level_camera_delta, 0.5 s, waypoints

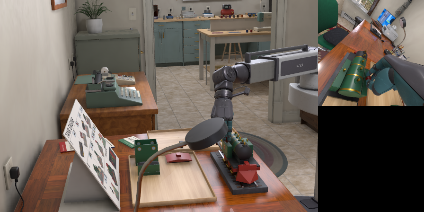R 226 516 1435, -1 100 -4, -17 -4 -98, 4, tips 14 40 121, 24 61 122, 6 57 122, -8 29 64, -17 31 56. Base. Camera 659, -1 26 96, 100 3 0

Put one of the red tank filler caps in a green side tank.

R499505500500499499496t501510497i499495499m500494498r500500498l500499502 B500500500
